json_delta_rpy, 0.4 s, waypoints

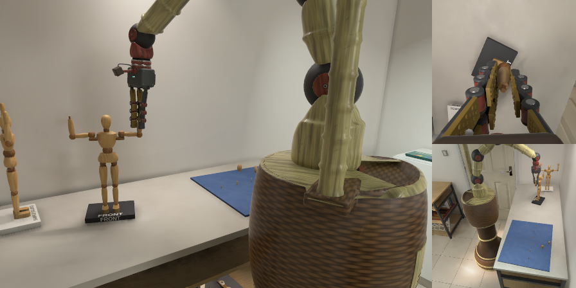R 649 8 1146, 5 3 -100, -97 23 -4, 16. Base. Camera -144 776 1341, 52 -82 -24, -84 -54 3

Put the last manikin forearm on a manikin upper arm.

{"arm": {"position": {"x": -0.4, "y": -2.2, "z": -0.9}, "grip": 0.00}, "base": {"forward": 0.0, "left": -0.2, "turn_left": 0.0}}
